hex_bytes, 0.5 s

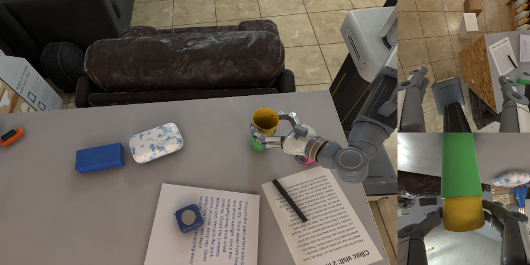R 133 640 387, -63 34 70, -75 -3 -66, 64, tips 0 -42 145, 12 38 147, -12 39 147. L 722 459 140, -33 92 -23, -93 -28 23, 126, tips 0 75 145, 12 -74 147, -12 -74 147. Camera 777, -8 87 49, 100 9 0

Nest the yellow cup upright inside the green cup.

8048047FF8008008000C58005DD81B800A2A821800A27817804802804800800800000800800800800800800800800800
